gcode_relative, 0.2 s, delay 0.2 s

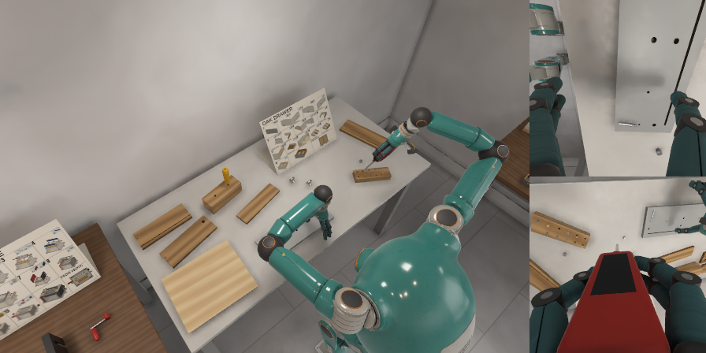R 422 -327 336, 27 22 -94, -3 97 22, 35, tips 0 -27 144, 12 25 146, -12 26 146. L 435 -11 79, 0 1 -100, 100 -3 0, 126, tips 0 75 145, 12 -74 147, -12 -74 146. Base. Camera -13 596 1403, 48 -36 -80, -61 -79 -2

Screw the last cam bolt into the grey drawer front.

T1 G91 G1 X0.0 Y0.0 Z0.0 A0.0 B0.0 C0.0 S20.2
M100 (base) -30.7 -31.2 -0.1
